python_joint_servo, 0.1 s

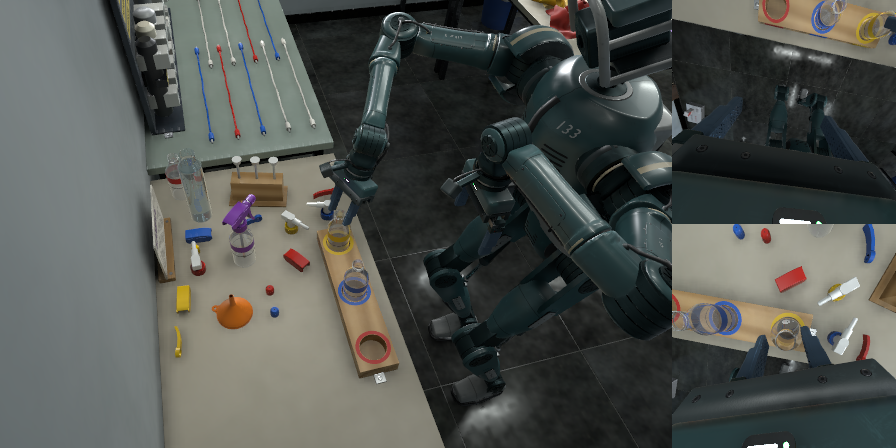R joints 95 27 -108 95 -102 61 -132, 525 -66 154, 29 13 -95, 42 -91 1, 46. L joints 118 49 -90 124 -64 97 -104, 332 166 352, 0 0 -100, 0 -100 0, 110. Torso joints 401. Base. Camera 746 695 1087, -17 -61 -78, -98 21 4
right.servo_j([1.658, 0.465, -1.890, 1.661, -1.772, 1.061, -2.305])
right.gripper.move(0.046)
left.servo_j([2.052, 0.857, -1.579, 2.161, -1.109, 1.686, -1.812])
left.gripper.move(0.110)
torso.move(0.401)
base.move(0.000, 0.000, 0.000)

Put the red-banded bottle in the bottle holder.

right.servo_j([1.701, 0.494, -1.852, 1.686, -1.727, 1.108, -2.219])
